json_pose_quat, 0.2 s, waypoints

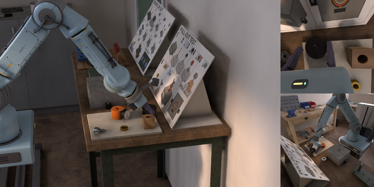R 629 -108 36, 65 8 -76, 11 -99 0, 71. Camera 308 -1646 801, 16 90 -40, 98 -19 -2
{"arm": {"position": [0.629, -0.108, 0.036], "rotation": [0.021, -0.936, -0.052, -0.348], "gripper": 0.071}}

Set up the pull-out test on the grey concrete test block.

{"arm": {"position": [0.629, -0.109, 0.037], "rotation": [0.024, -0.936, -0.051, -0.348], "gripper": 0.031}}
